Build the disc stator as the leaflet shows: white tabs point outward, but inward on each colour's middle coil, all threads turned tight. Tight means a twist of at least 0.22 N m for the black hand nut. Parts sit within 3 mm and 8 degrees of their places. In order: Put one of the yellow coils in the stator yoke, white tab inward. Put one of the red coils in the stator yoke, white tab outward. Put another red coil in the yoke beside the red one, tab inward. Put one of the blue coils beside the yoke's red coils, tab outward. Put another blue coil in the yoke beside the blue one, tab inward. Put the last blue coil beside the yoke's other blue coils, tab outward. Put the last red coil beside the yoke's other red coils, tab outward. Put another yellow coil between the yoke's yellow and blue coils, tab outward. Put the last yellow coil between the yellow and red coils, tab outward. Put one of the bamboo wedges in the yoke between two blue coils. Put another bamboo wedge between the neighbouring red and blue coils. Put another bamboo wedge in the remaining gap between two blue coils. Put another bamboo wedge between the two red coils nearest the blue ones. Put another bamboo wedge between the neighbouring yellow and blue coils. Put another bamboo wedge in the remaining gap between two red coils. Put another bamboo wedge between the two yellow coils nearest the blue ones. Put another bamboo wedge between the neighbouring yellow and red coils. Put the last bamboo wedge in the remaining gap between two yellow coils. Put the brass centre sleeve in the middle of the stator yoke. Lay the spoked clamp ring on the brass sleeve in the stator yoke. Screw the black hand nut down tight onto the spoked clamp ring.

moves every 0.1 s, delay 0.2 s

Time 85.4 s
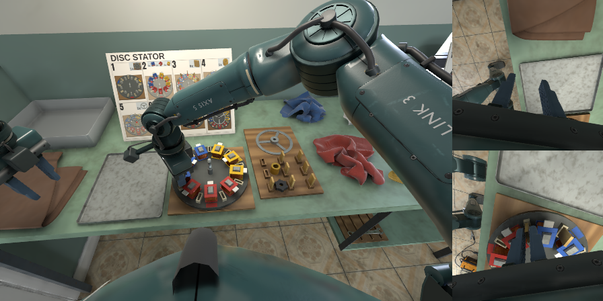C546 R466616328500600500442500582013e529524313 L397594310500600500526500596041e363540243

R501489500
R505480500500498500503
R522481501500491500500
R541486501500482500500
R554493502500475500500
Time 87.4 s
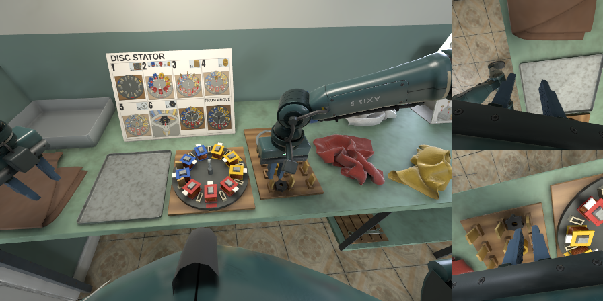C546 R530612330500600500401500489016e593523306 L397595310500600500526500596041e363540243

R499516500
R500514500
R500510500500501500500
R500506500500501500484e501508501
R500503501500500500500
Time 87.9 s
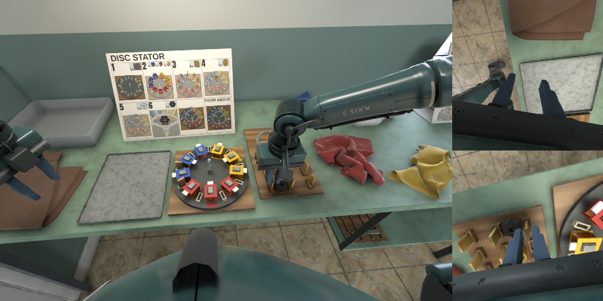C546 R530619330500600500401500490016e591527307 L397595310500600500526500596041e363540243

R500501500
hold
R500498500
R500488500
R497476501500499500500
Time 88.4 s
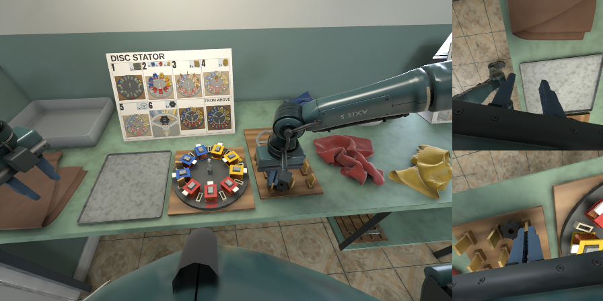C546 R530619330500600500401500490004e592528307 L397595310500600500526500596041e363540243

R484469507500495500500
R470470514499489500500
R455480521499485500500
R445491525500482500500
R441497527500481500500
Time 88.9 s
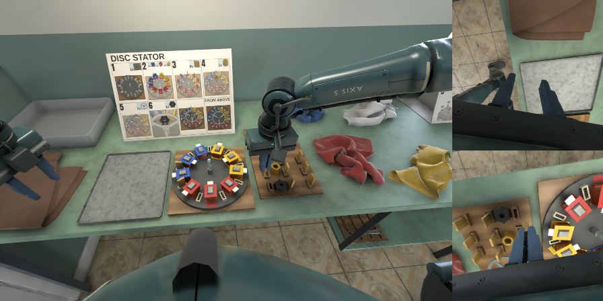C546 R517606336500600499403500476004e583523311 L397595310500600500526500596041e363540244

R439498528501480501500
R440498527501480501500e438512510
R442499527501481500500e436513504
R443499527501482501500
R450502524501484501500
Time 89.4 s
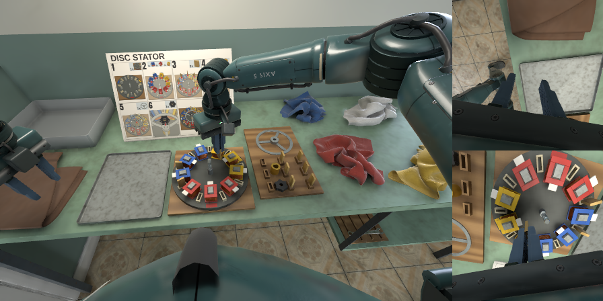C546 R485605350501600499418500443004e550529318 L397594310500600500526500596041e363540243

R465506517501490500500
R479509510501495500500
R491506505
hold
hold
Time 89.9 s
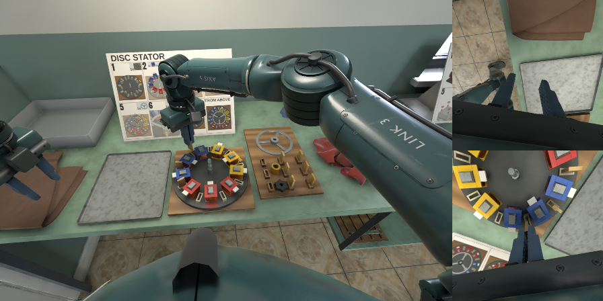C546 R468607358500600500429500430004e529538315 L397595310500600500526500596041e363540243

hold
hold
R501506501
R501512501
R500514501
R500512501
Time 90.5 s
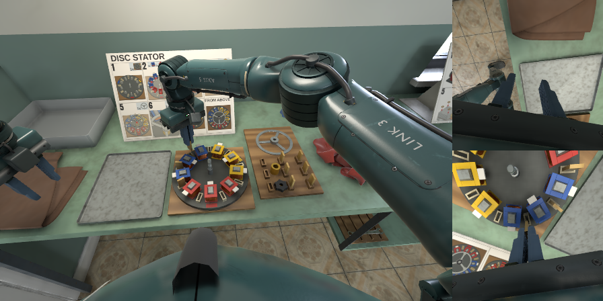C546 R469609358500600500429500430004e528540314 L397595310500600500526500596041e363540243

R500510500
R500508500
R500507500
R500507500
R500506501
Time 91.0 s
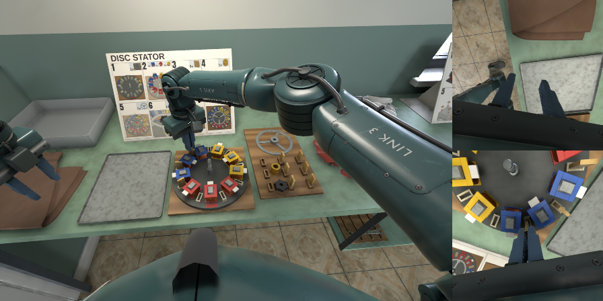C546 R468614359500600500429500430004e527543314 L397595310500600500526500596041e363540243

R500504500
R500502500
hold
hold
R500501501500500500510
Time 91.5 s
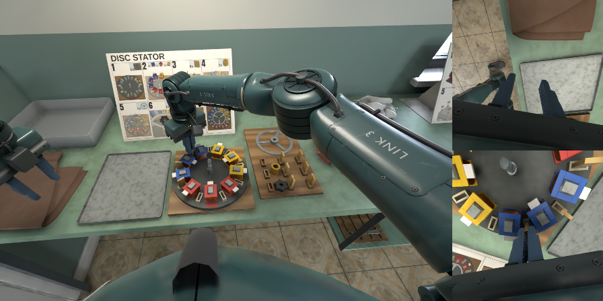C546 R468616359500600500429500430004e527544314 L397595310500600500526500596041e363540244

R500501501500500500509
R500501500
hold
R501494500
R501484500
R511479498500502500503
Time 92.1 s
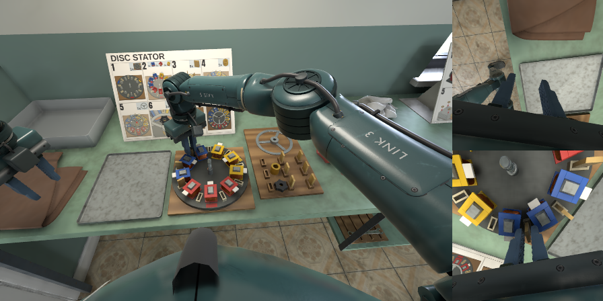C546 R469617358500600500429500430013e527543314 L397595310500600500526500596041e363540243

R529482494500506500500
R546488492500511500500
R555495489499515500500
R558500488499516500500
R559502488500517500500e558484496
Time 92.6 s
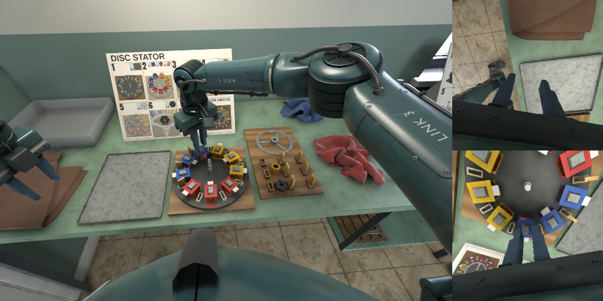C546 R483608356500600501421500438016e549533318 L397595310500600500526500596041e363540243

R560502488500517499500
R560501488499517499500
R560502488499517500500
R560502488499516500500
R557503488499515499500
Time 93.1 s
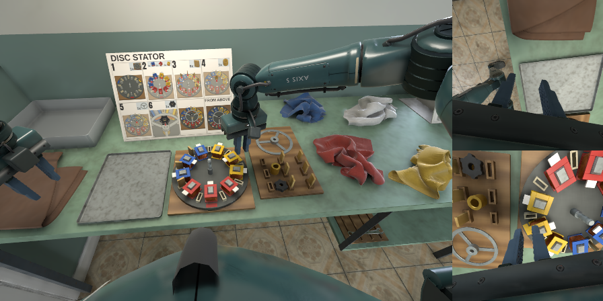C546 R515609349500600500406500466016e579527313 L397594310500600500526500596041e363540243

R551503489500514499500
R541506492500510500500
R527508495499505500500
R513508497499502499500e506500496
R504504499
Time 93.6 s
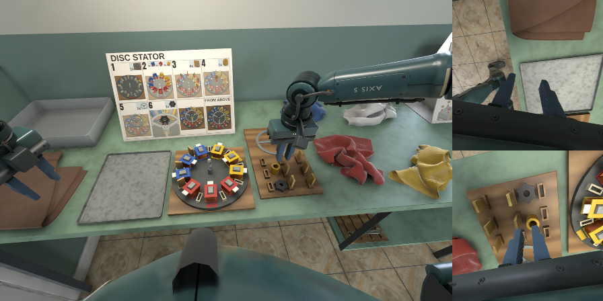C546 R541611344499600500401499489016e599528303 L397594310500600500526500596041e363540243

hold
R500500500500500500500
hold
R500504500
R500510501
R501514501501499500500
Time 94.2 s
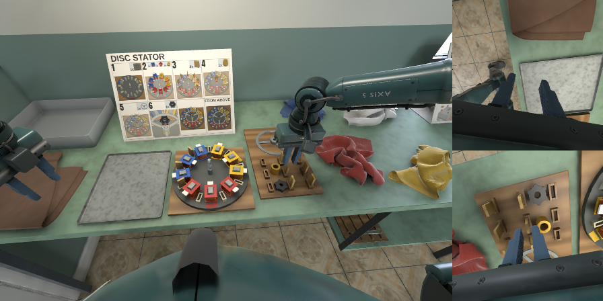C546 R543613343500600500400500490016e599528303 L397595310500600500526500596041e363540243

R500514501
R500512500500500500500
R500508500
R500505500500500500484
hold
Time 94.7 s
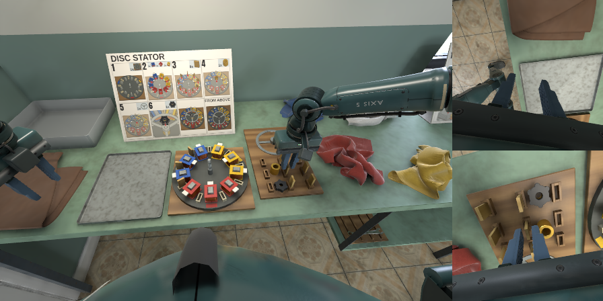C546 R543619343500600500401500489016e598531304 L397595310500600500526500596041e363540243

hold
hold
hold
hold
R500493500
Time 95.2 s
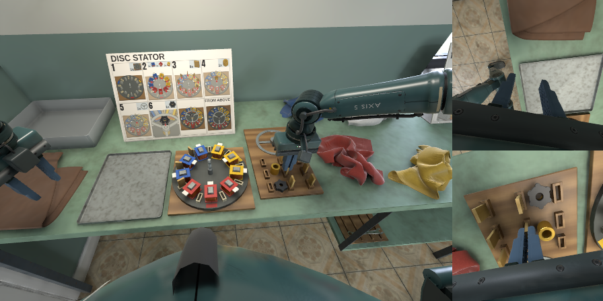C546 R543620343500600500401500489004e598531304 L397595310500600500526500596041e363540243

R500481500
R490473496500502500500
R473469490500505500500
R457475484500508500500e477483511
R445486480499509500500e466486517
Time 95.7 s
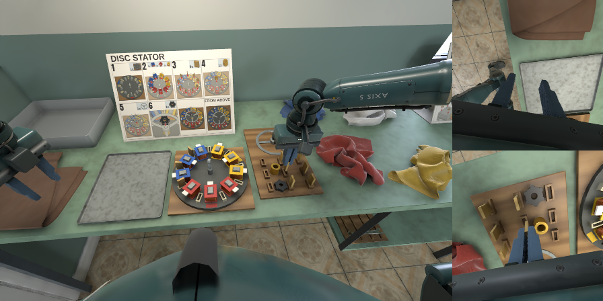C546 R538610341500600501400500493004e597526304 L397595310500600500526500596041e363540243

R440495478499510500500e458491520
R439498477500510500500
R438497477500510501500
R437497477500511501500
R440498478500510501500
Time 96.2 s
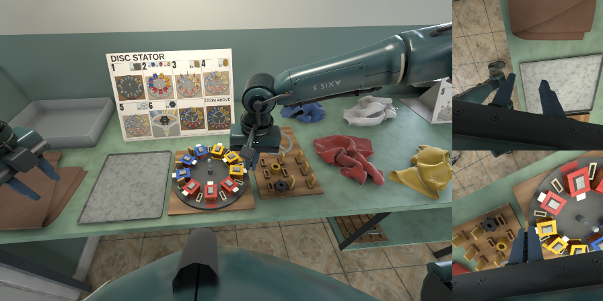C546 R506605330500600500401500511004e574521313 L397595310500600500526500596041e363540244

R444499479500509500500
R456502483500507500500
R470506489500504501500e471502500
R485507495
hold
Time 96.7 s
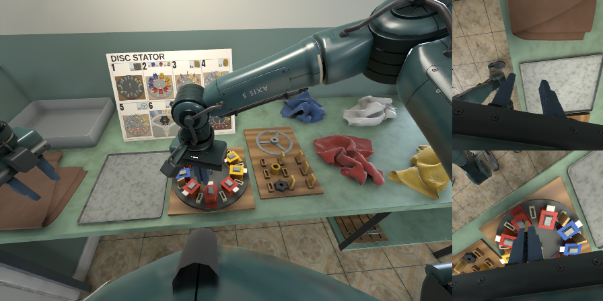C546 R481606320500600500403500525004e550522316 L397595310500600500526500596041e363540244

hold
hold
hold
R500507500
R499513499500501500500
